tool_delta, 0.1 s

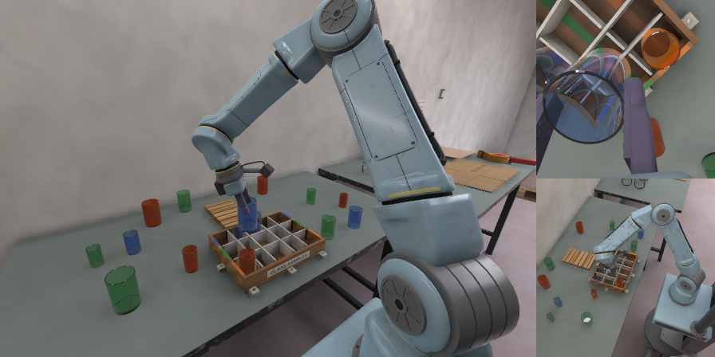R -55 287 540, 34 94 0, -1 0 -100, 51. Base. Camera 476, 0 35 94, 100 -1 0

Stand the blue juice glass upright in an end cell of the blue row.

R523453509500500501491
